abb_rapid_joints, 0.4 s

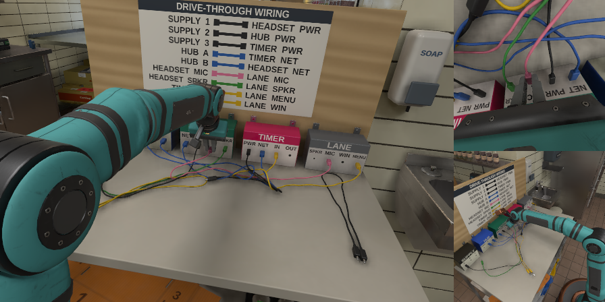R joints 22 12 88 4 51 -9, 829 -304 57, 46 -13 -88, 27 96 0, 12. Base. Camera -28 -227 490, 88 -14 -46, -12 -99 6
MoveAbsJ [22.4,12.1,88.4,4.3,50.8,-8.7], vmax, fine, tool0;
g_MoveTo 11.7;
Set_base [0.0,0.0,0.0];

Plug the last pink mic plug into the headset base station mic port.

MoveAbsJ [22.2,13.0,87.1,3.9,50.7,-8.3], vmax, fine, tool0;
g_MoveTo 0.0;
Set_base [0.1,0.0,0.0];
